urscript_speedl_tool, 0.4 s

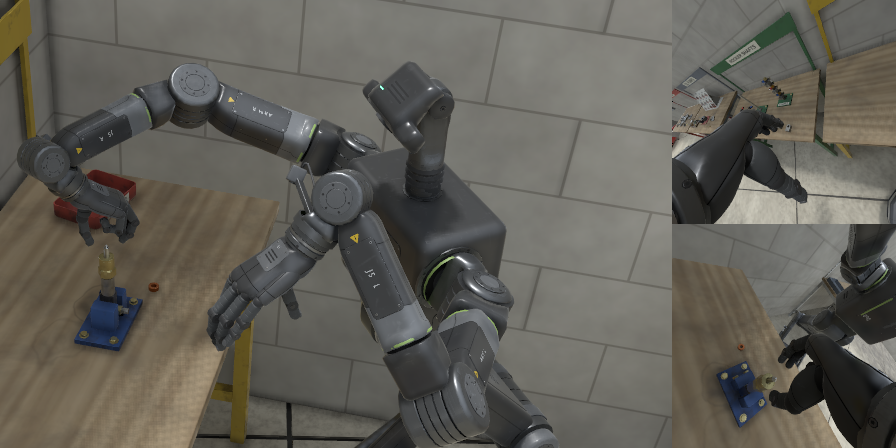R -322 1165 1535, 0 100 0, 92 0 40, 44, tips 14 17 124, 24 76 125, 6 76 125, -10 39 65, -22 40 57. L -22 924 1051, 0 100 1, 90 0 43, 96, tips 15 12 123, 21 -106 124, 4 -106 125, -13 -107 122, -28 -104 102. Base. Camera 1381, 6 58 81, 100 -10 0

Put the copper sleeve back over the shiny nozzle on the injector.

speedl(in_tool([-0.001, 0.001, -0.006, 0.01, 0.00, -0.16]), a=5) # right
rq_move(138) # right
set_thumb([0.000, 0.000, 0.000]) # right
set_index([0.000, 0.000, 0.000]) # right
set_middle([0.000, 0.000, 0.000]) # right
set_ring([0.000, 0.002, 0.004]) # right
set_little([0.002, -0.001, 0.005]) # right
speedl(in_tool([0.001, 0.000, 0.000, 0.00, 0.00, 0.00]), a=5) # left
rq_move(0) # left
set_thumb([0.000, 0.000, 0.000]) # left
set_index([0.000, 0.000, 0.000]) # left
set_middle([0.000, 0.000, 0.000]) # left
set_ring([0.000, 0.000, 0.000]) # left
set_little([0.000, 0.000, 0.000]) # left
set_base([0.000, 0.000, 0.000])
